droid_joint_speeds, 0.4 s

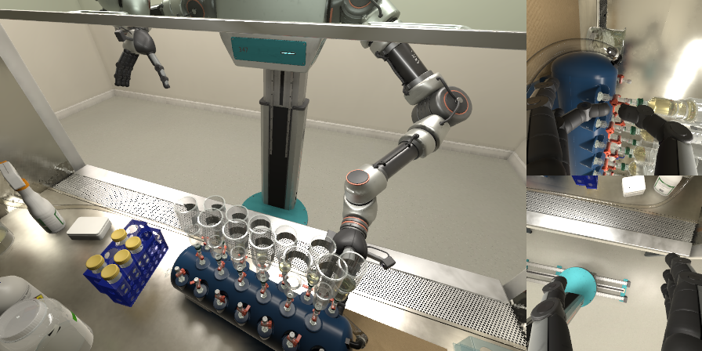R joints -18 78 32 143 -98 89 -59, 348 -350 341, 36 8 -93, 27 -96 2, 126, tips 0 -75 145, 23 74 147, 0 74 147, -23 74 147. L joints 31 50 -59 92 136 31 108, 707 352 119, 98 -11 -15, 16 2 99, 9, tips 0 14 129, 23 -78 145, 0 -13 132, -23 -78 145. Torso joints 800. Base. Camera 949 294 592, -72 -27 -63, -35 94 0

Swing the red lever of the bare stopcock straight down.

[0.00, 0.00, 0.00, -0.01, 0.00, 0.00, -0.01, 0.00, 0.000, 0.000, 0.000, 0.000, 0.000, 0.000, 0.000, 0.000, 0.000, 0.000, 0.000, 0.000, -0.03, 0.11, -0.05, 0.36, 0.26, 0.28, -0.28, 0.86, 0.000, 0.004, 0.000, 0.000, -0.042, -0.029, 0.000, -0.003, -0.001, 0.000, -0.041, -0.027, 0.000, 0.000, 0.000, 0.000]
